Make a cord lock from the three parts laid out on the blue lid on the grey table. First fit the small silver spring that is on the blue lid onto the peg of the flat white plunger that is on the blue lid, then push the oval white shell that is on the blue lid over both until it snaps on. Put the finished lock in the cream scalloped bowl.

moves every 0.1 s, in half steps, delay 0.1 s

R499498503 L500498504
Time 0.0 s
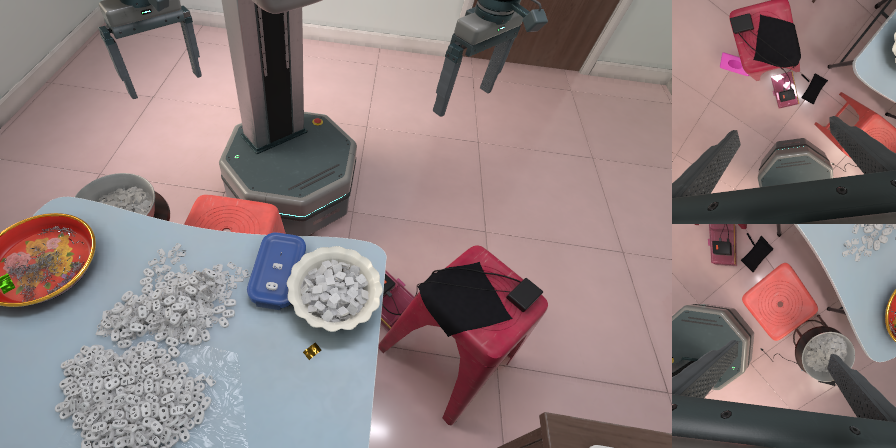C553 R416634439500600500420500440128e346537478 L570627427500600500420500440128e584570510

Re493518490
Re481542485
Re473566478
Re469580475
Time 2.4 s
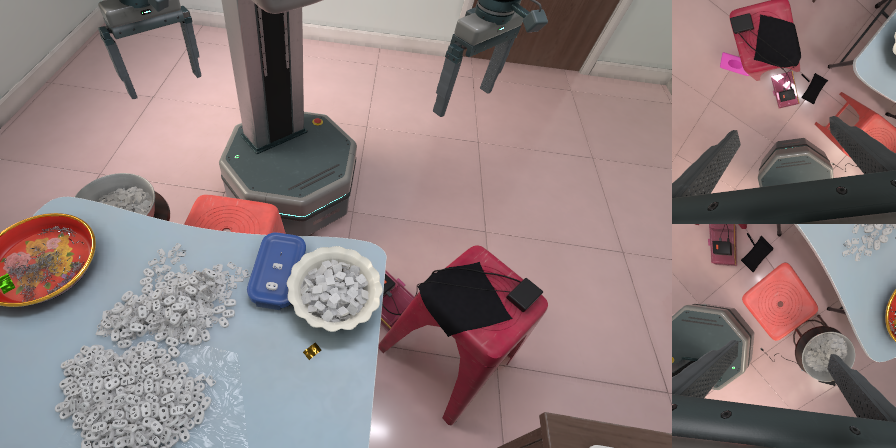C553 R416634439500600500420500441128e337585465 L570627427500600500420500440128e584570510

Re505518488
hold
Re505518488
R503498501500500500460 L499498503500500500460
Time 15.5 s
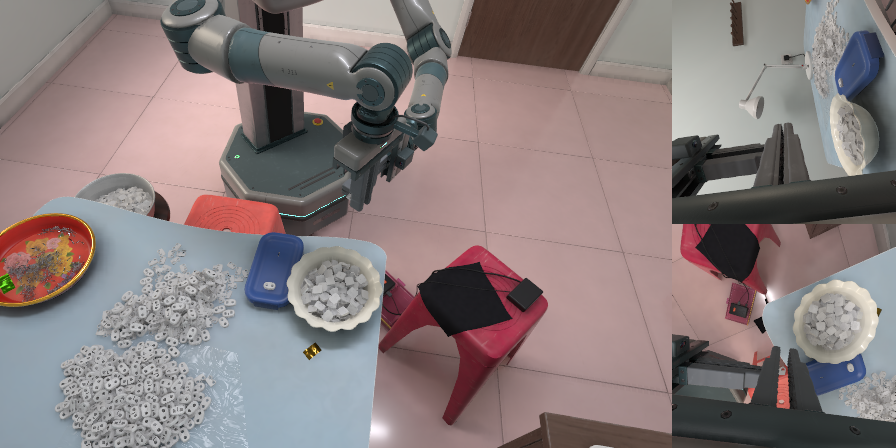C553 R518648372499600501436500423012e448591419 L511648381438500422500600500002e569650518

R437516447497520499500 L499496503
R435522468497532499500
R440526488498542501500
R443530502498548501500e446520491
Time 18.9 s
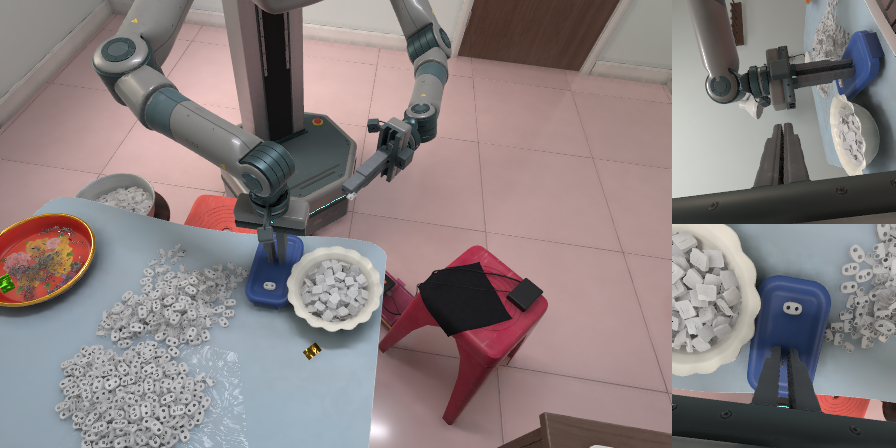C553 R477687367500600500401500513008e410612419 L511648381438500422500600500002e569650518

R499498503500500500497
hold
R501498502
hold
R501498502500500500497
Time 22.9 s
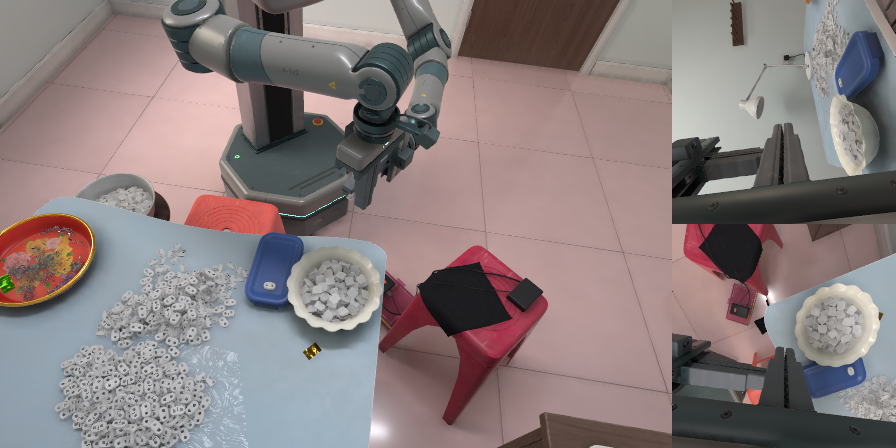C553 R519648374500600500438500422002e446592418 L511648381438500422500600500002e569650518

hold
R500498504
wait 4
R498498505
hold
R496498506
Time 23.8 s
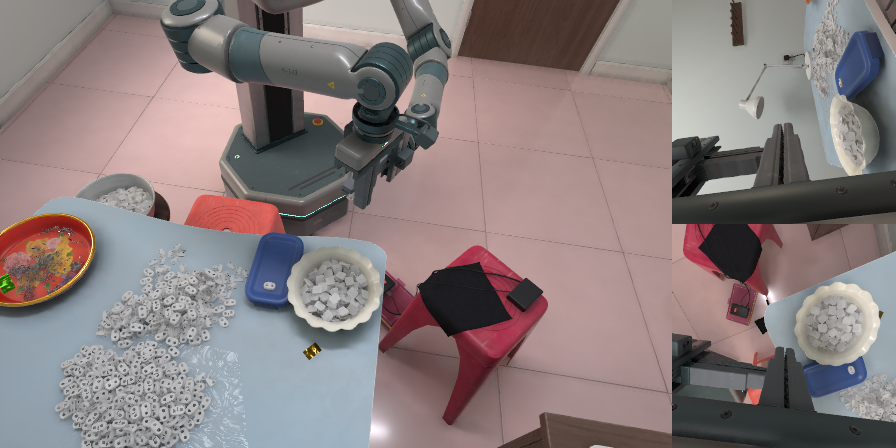C553 R519648375500600500437500422002e446592418 L511648381438500422500600500002e569650518

R496496506
R495496507
R495496507
R495498507
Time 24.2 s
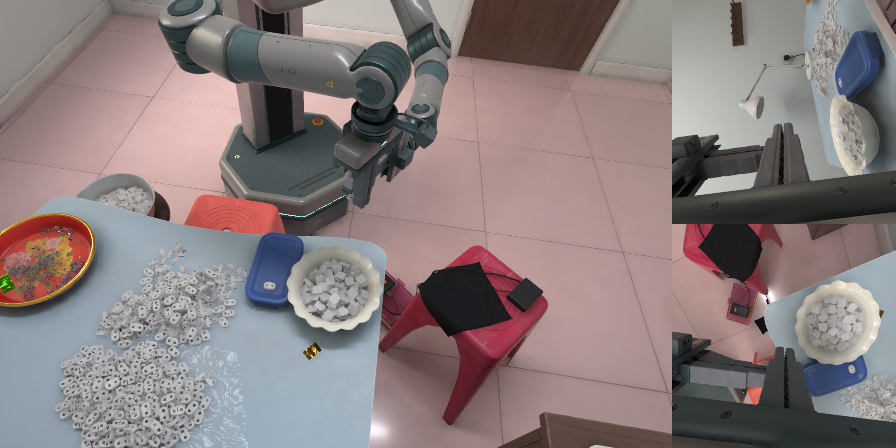C553 R518648375500600500437500422002e445592418 L511648381438500422500600500002e569650518

R495498507
hold
hold
hold
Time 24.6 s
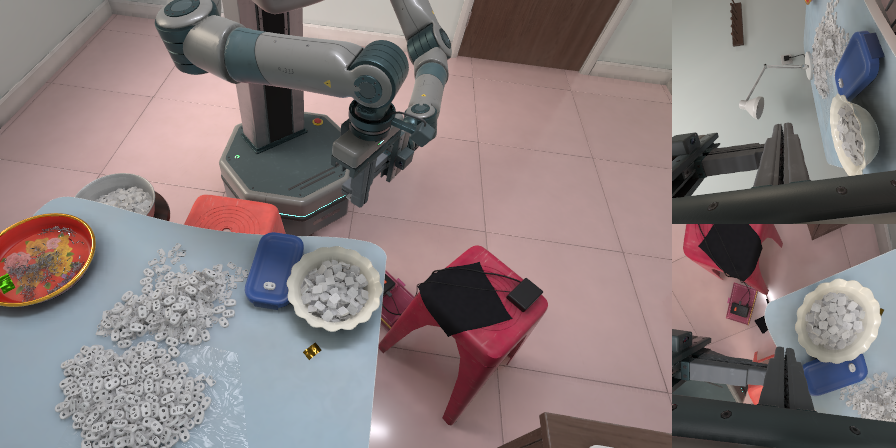C553 R517648376500600500437500422002e444592418 L511648381438500422500600500002e569650518

hold
R499498503500500500510
hold
hold
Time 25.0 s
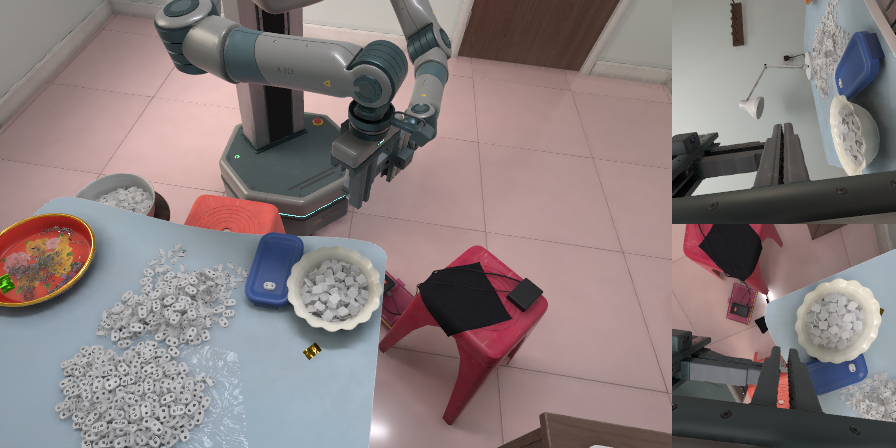C553 R517648376500600500437500422012e444592418 L511648381438500422500600500002e569650518

hold
R503496501
R511496495
R513496478500500500518
R508498453
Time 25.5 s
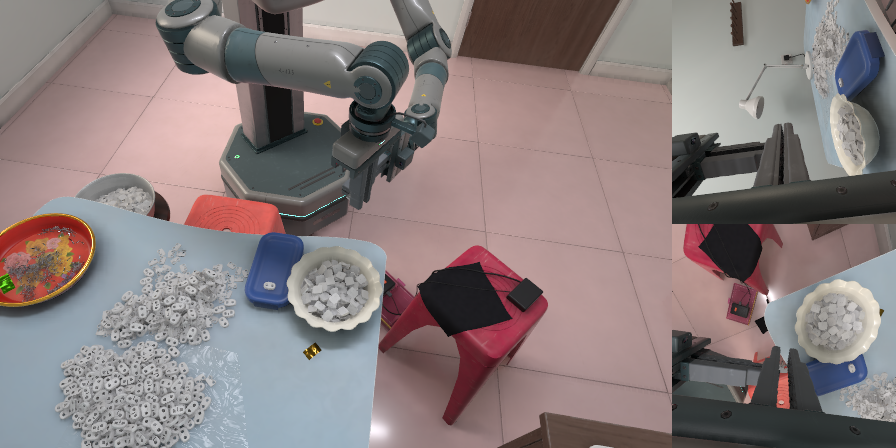C553 R518648374500600501437501422014e446592418 L511648381438500422500600500002e569650518

R488502437500504500500
R459506433498510501500
R442510442498520501500
R436514458498532501500
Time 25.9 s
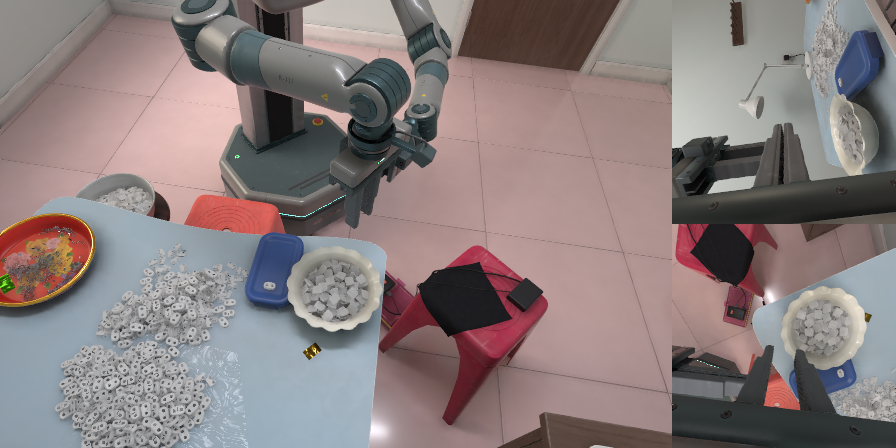C553 R516649365500600501435501424030e450591419 L512648381438500422500600500002e569650518

R439518473498540501500 L499496503493500490500
R441522481498546501500 L501496502480500474500
R440524483500548500500 L502496504459500451500
R438524484500548500500e457512495 L500496504440500425500
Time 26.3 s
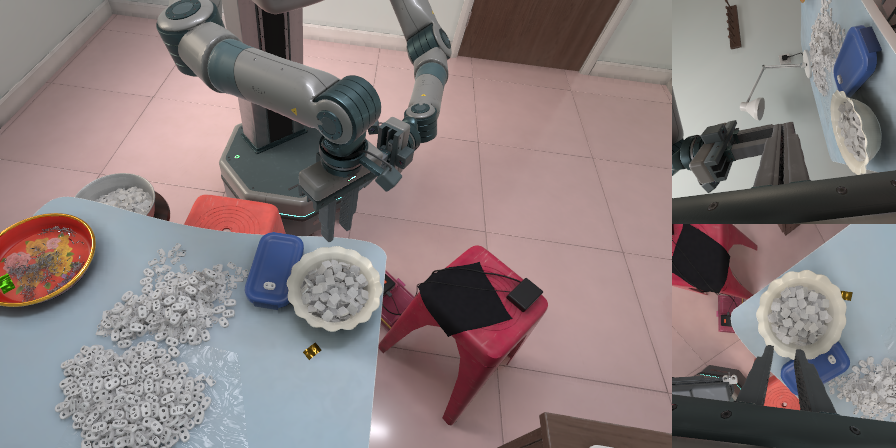C553 R504653360500600500418500443030e442594418 L512647381438500422511599492002e569650518

R437524487500548500500 L500498504424500404500
R437522487500548500500 L499496503416500392500
R437522487500548500500 L499496503413500390500
R439524486500548500500 L499496503413500390500
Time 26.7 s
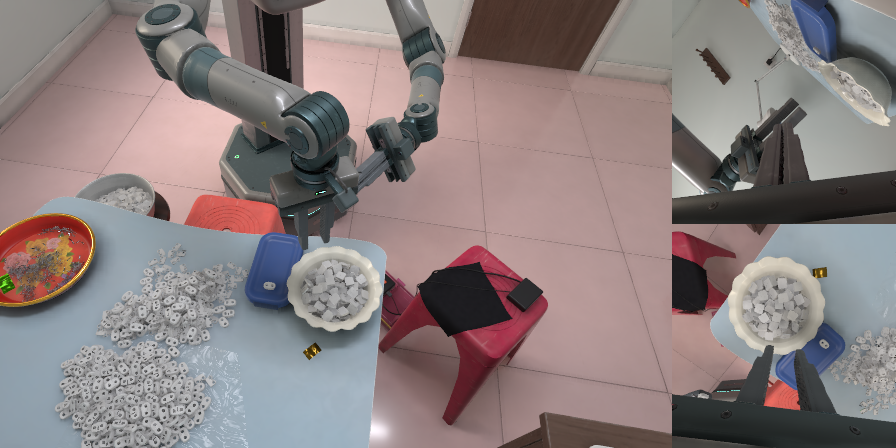C553 R494657357500600501406500466030e434596417 L511647381438501422559567454002e565654518

R438524484500548500500 L500498504413500390500
R439526486500548500500 L500496504412500388500
R441526485500550500500 L500496504412500388500
R447528489498550501500 L499498503412500388500
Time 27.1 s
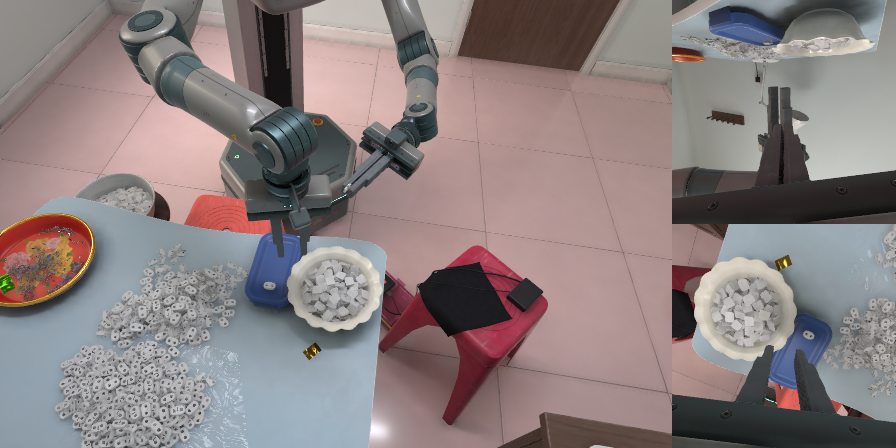C553 R485661354500600501400501493030e426599417 L511648381438500422578494438002e562656518

R453542490498544501500 L501496502412500388500
R458562492498532501500 L501496502412500388500
R465582493500520500500 L499498503412500388500
R479596497 L499498503413500390500
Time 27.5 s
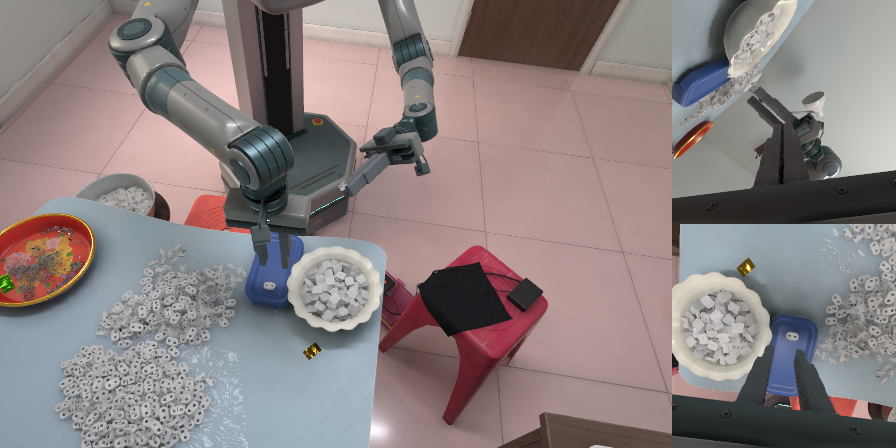C553 R477670352500600500401500514030e422603417 L511648381438500421552425459002e559658518

R491588500e513536504 L500498504419500398500
R499564503e516530505 L502496504432500415500
R500536504e513516503 L502496504453500439500
L500496504474500466500
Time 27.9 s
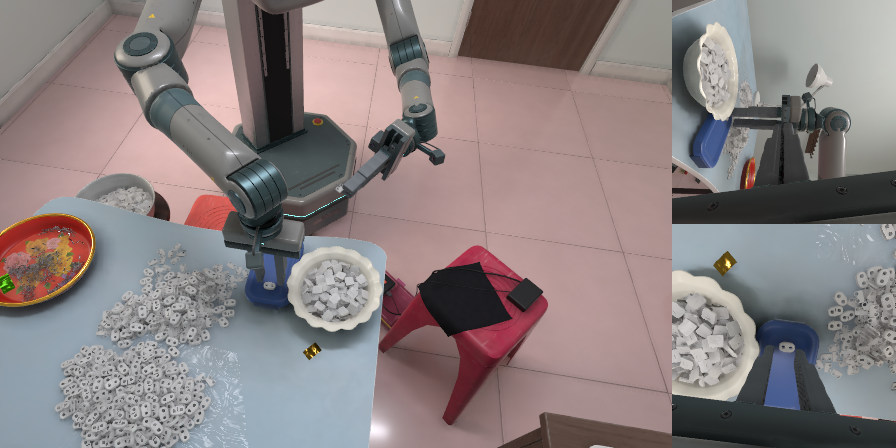C553 R476683352500600501401500515030e422609418 L511648381438500421507400495002e557659519

hold
L499496503496500496500
R501498502
hold
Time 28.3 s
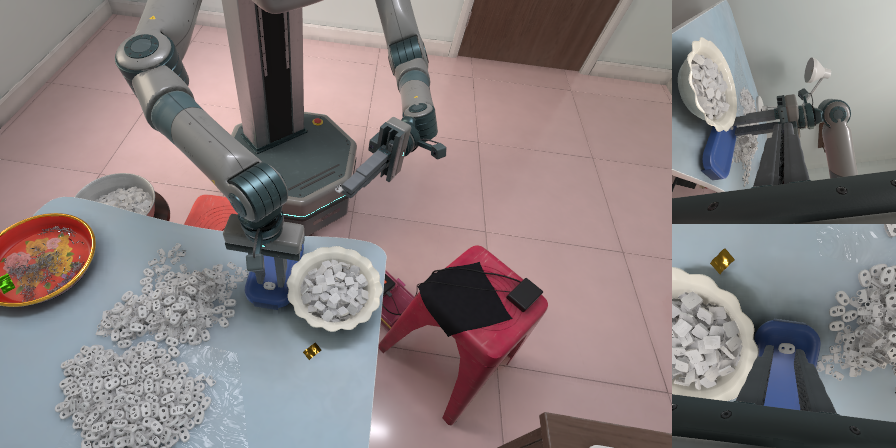C553 R476684352500600500401500515030e422609418 L511648381438500421500400500002e557659518

hold
R496504502
R492510502498498501500
R492514502
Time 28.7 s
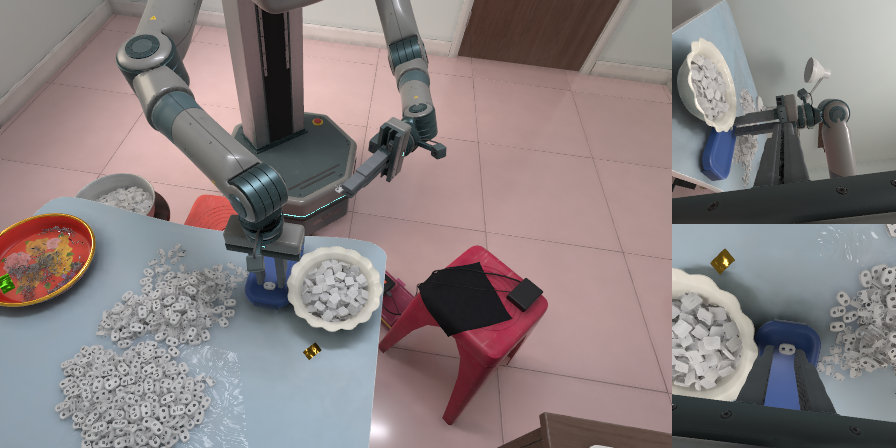C553 R476684352500600500401500515030e422609418 L511648381438500421500400500002e557659518

R495512503
hold
R500502504
hold
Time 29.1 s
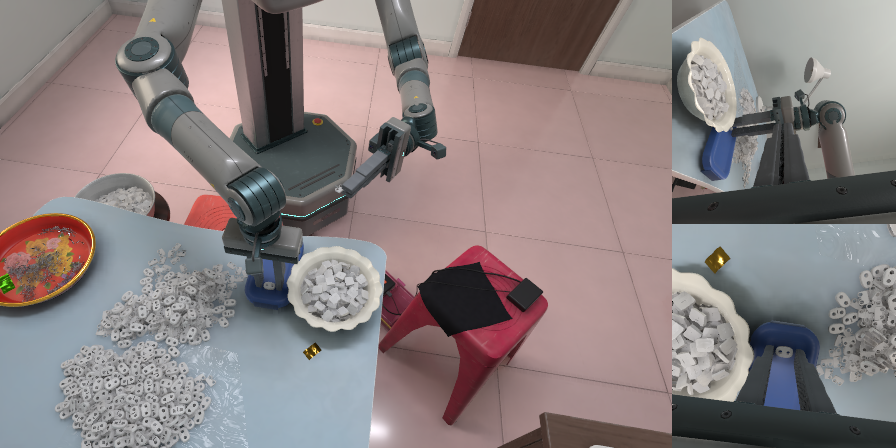C553 R475686351500600500401500514030e422610418 L511648381438500421500400500002e557659518

R500498504500500500470
hold
hold
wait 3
R501474502
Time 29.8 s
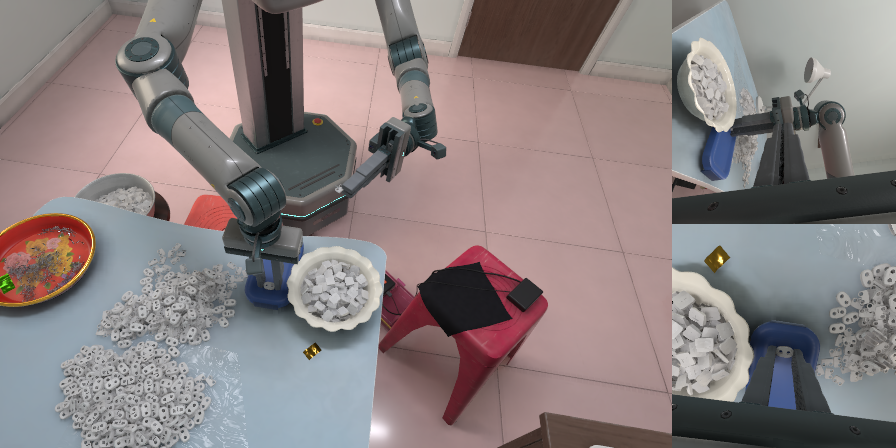C553 R475687352500600500401500514023e422610418 L511648381438500421500400500002e557659518

R502448504
R505408509
R509386518500496500500
R512394528500482500500
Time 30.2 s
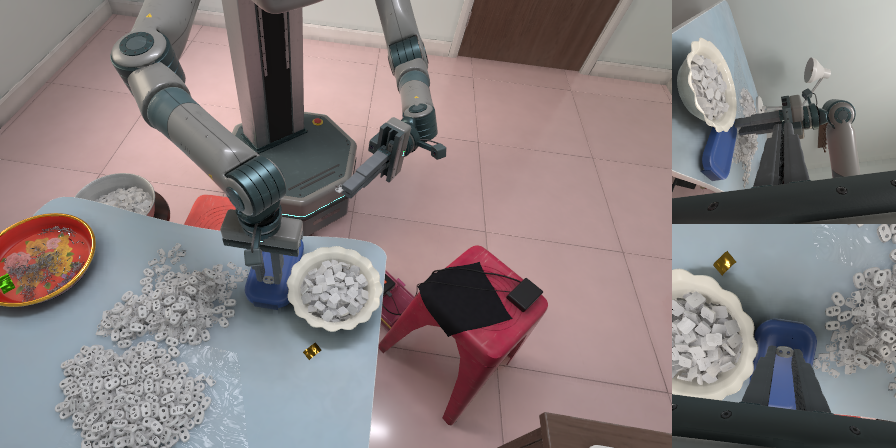C553 R475678352500600500401500514023e421608418 L511648381438500421500400500002e557659518

R515418533500468500500
R517446538501456502500e495474498
R521456541501450502500
R524462546501448502500
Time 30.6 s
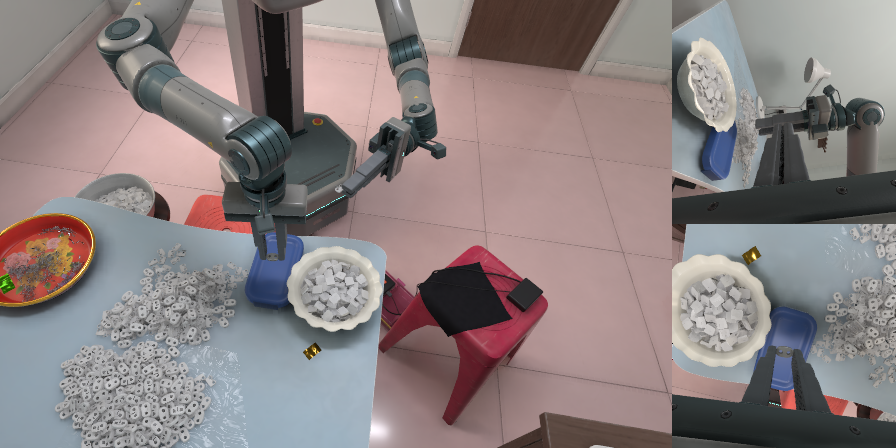C553 R478665357499600499400499494023e417601417 L511648381438500421500400500002e557659518

R527460549502448499500
R526462552502448499500
R526462552502450499500
R526462552500448500500
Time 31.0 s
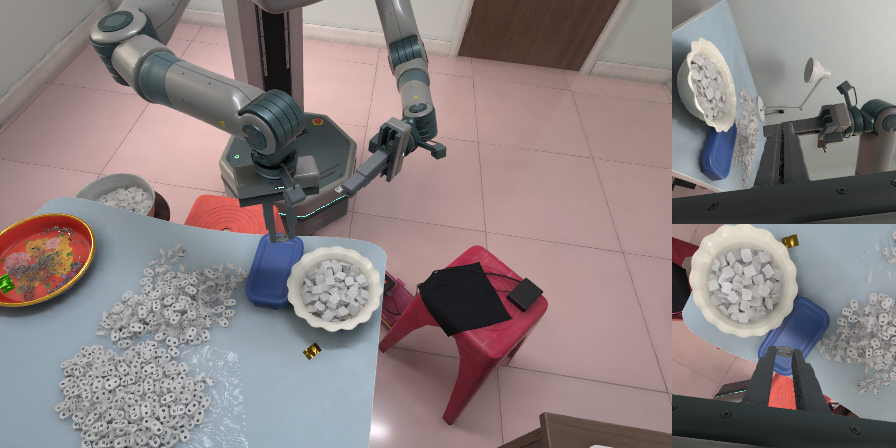C553 R482660364500600500405500469023e416599417 L511648381438500421500400500002e557659518

R529462553500448500500
R527462554500448500500
R528464551500450500500
R527466549500450500500e506484499
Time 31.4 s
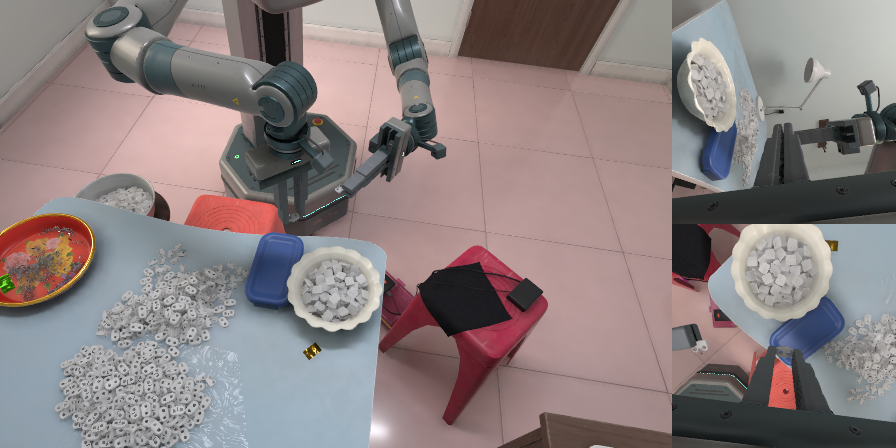C553 R487653373500600499420499440023e414597417 L511648381438500421500400500002e557659518

R529470548500450500500
R540472561500458500500
R554474571502470499500
R564482568
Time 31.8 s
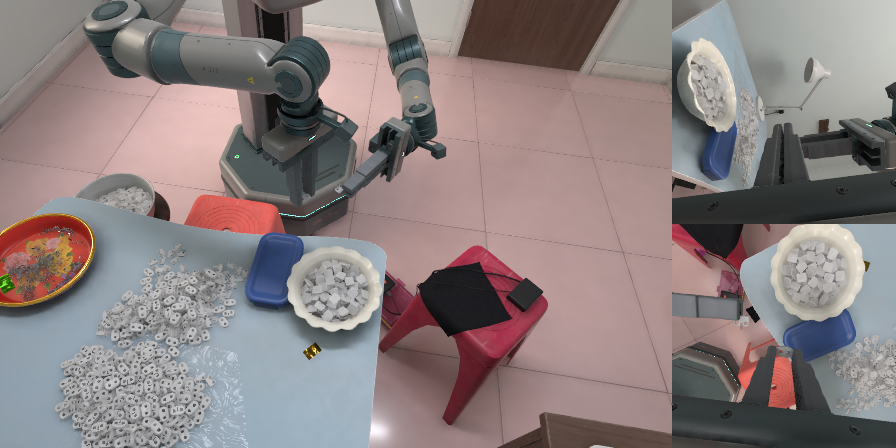C553 R493649381500600499437499423023e416595417 L511648381438500421500400500002e556659518

R565488552
R550496528500498500500 L502498504
R534498510
R518498500
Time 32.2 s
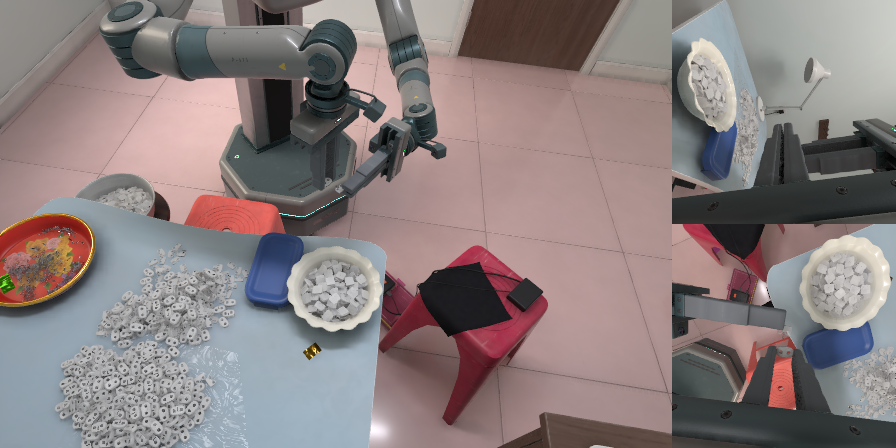C553 R502648387500600500439500421023e423595416 L511648381438500421500400500002e556659518

hold
hold
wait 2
R501498502
R503498501500502500500
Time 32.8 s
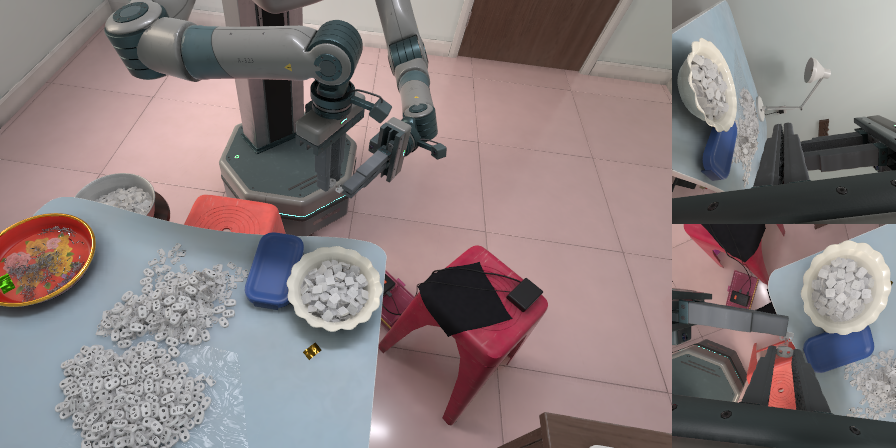C553 R503648387500600499439500421023e424595416 L511648381438500421500400500002e557659518

hold
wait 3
R502496504
hold
R504496503
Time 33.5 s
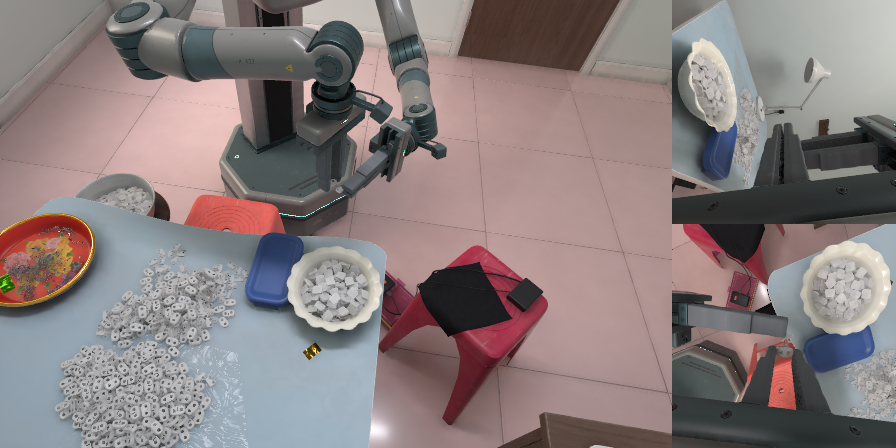C553 R503648387500600500438500421023e424595416 L511648381438500421500400500002e557659519

hold
R503498501
R503498501
hold
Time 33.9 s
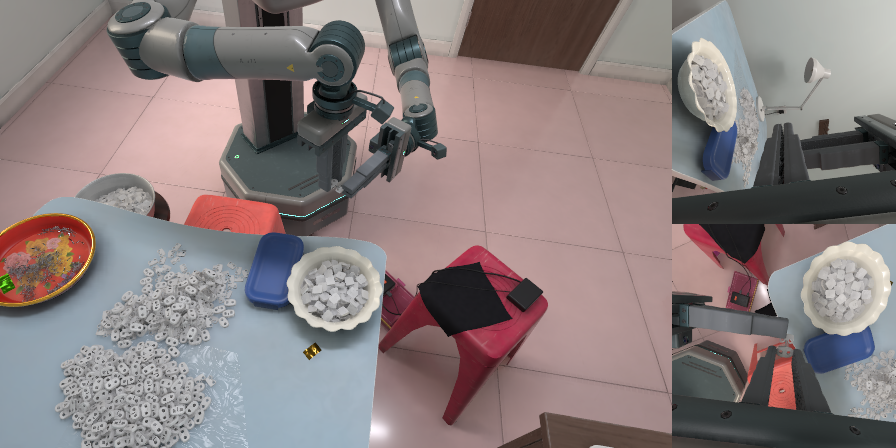C553 R504648387500600500438500421023e425595416 L511648381438500421500400500002e557659518

R503498501
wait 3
R501496502
R503496501
R504496500
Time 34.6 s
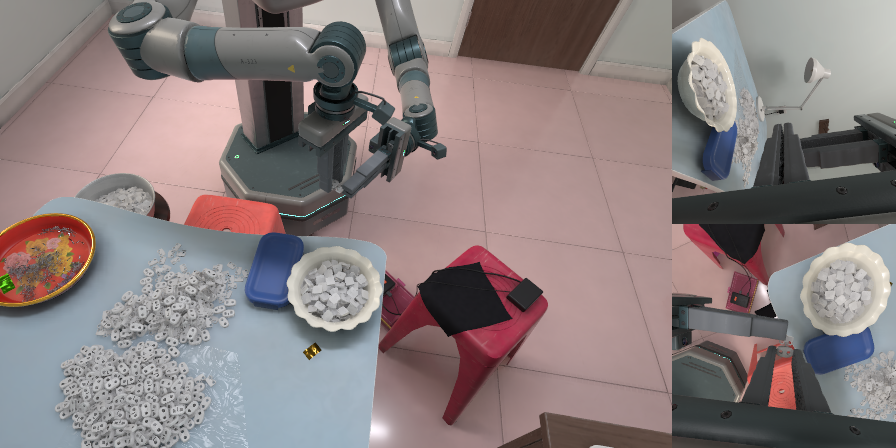C553 R504648386500600500438500421023e425595416 L511648381438500421500400500002e557659518

R506496499
R506498499
R508498498
R506498499
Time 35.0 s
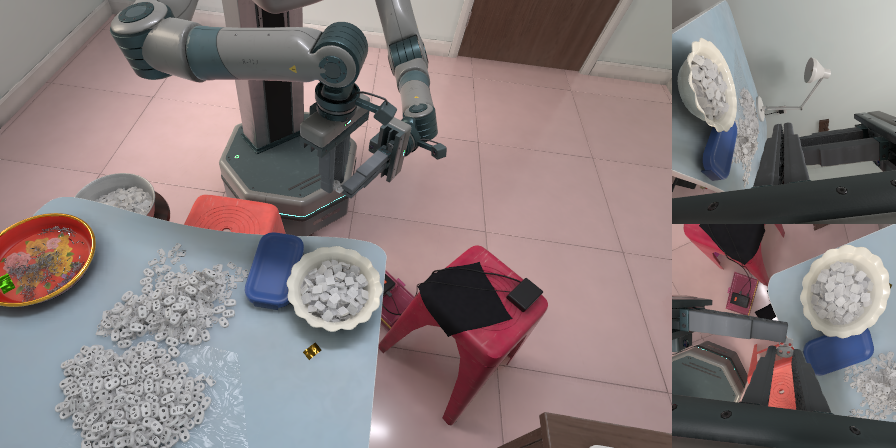C553 R505648386500600500438500421023e426595416 L511648381438500421500400500002e557659518

hold
R503496501
hold
hold
hold
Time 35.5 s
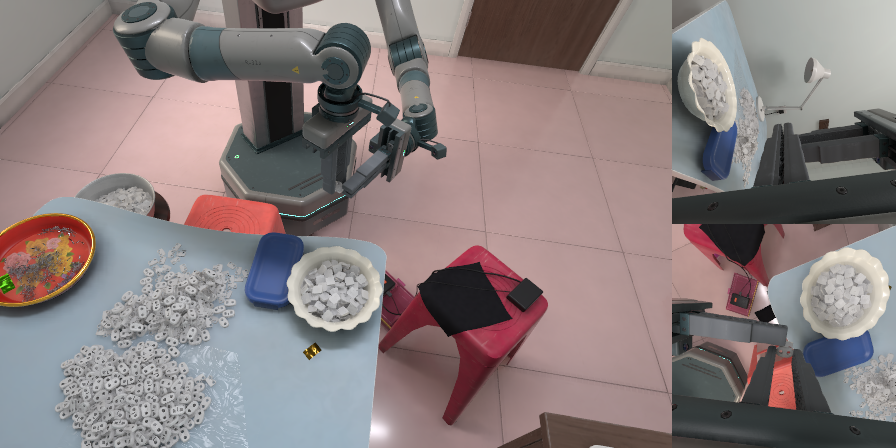C553 R506648385500600500438500421023e427595416 L511648381438500421500400500002e557659518

R501498502500500500513
hold
hold
hold
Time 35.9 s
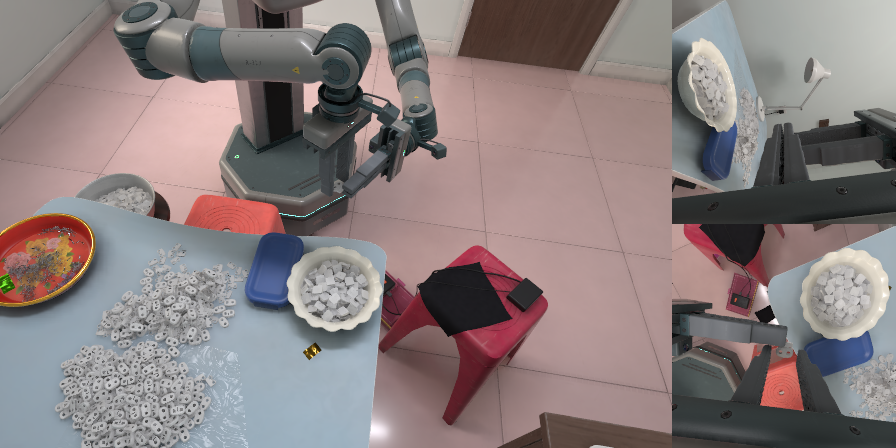C553 R506648385500600500438500421036e427595416 L511648381438500421500400500002e557659518

R499496503
R497486504
R496476504
R493468499500504500500
R491468491501510502500
R493474477501522502500
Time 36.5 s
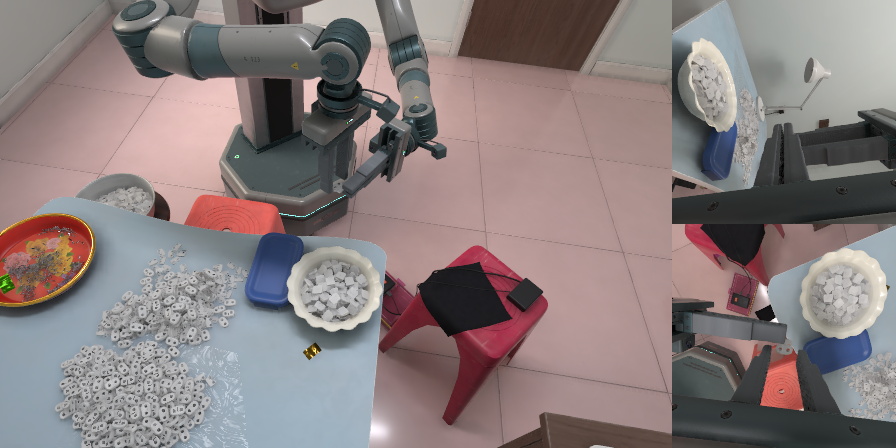C553 R505645385500600500438500422036e427593416 L511648381438500421500400500002e557659518

R497482468501540502500e521486501
R500490473500574500500e518492500
R502494486498608501500e513498500
R501498497498632501500e511504499
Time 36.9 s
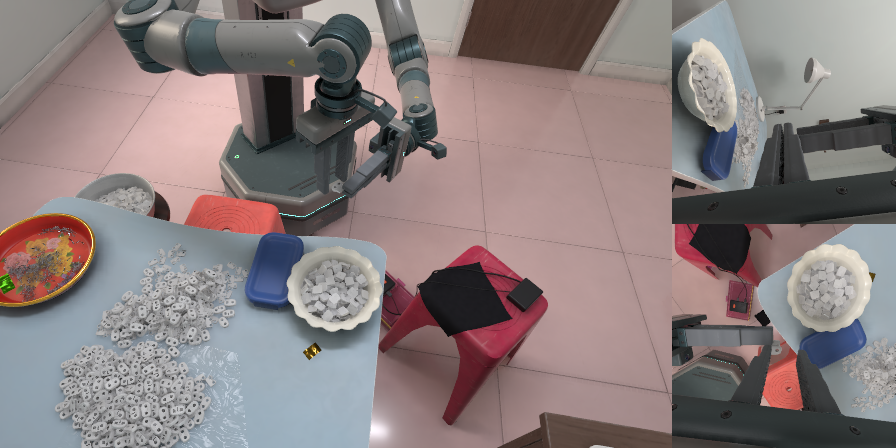C553 R504642380500600501420500441036e429591416 L512648381438500421500400500002e556659519

R501498502498644501500
R499498503500646500500
R500498504500642500500e504504498
R502504504500618500500
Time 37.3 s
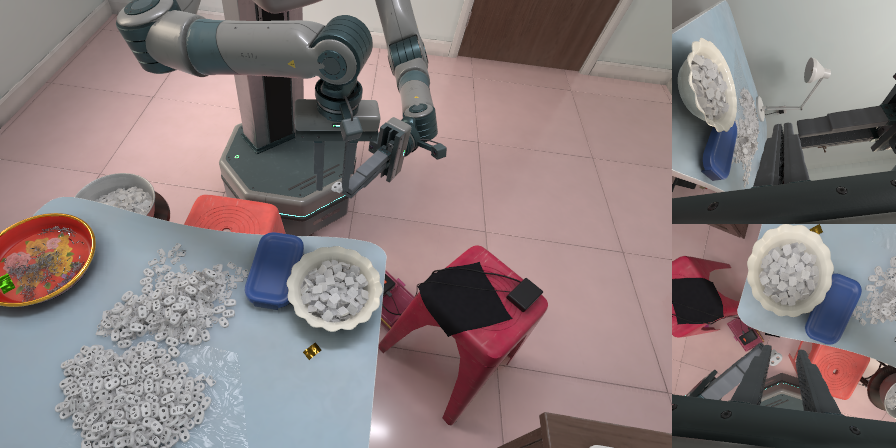C553 R504642380500600500400500504036e429592416 L511648381438500421500400500002e556659519

R503512501500586500500
R504522500500552500500
R504530503500530500500
R504526504
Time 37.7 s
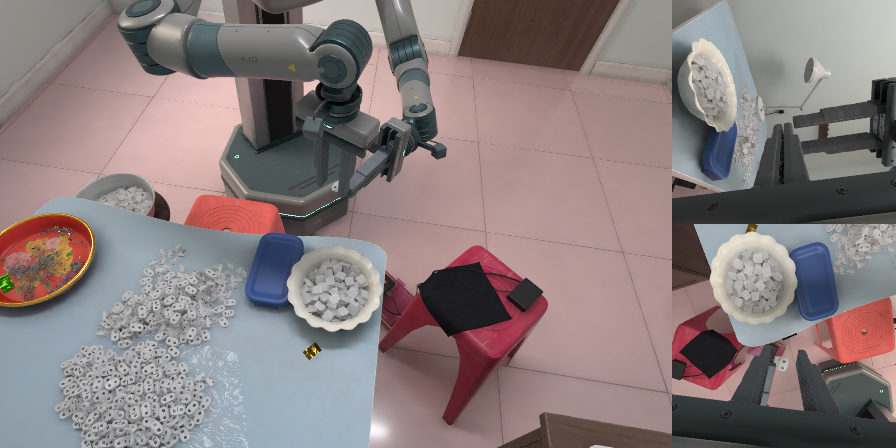C553 R505645380500600501419499558036e430594416 L511648381438500421500400500002e557659518

R505518509
R505508511
R505504511
R505500509
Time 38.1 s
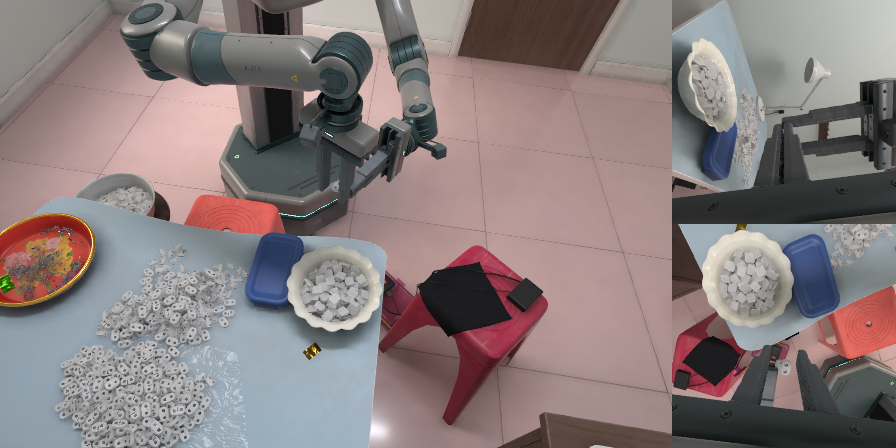C553 R505648380500600501421499562036e430595416 L511648381438500421500400500002e557659518

hold
hold
R501498502500502500464
hold
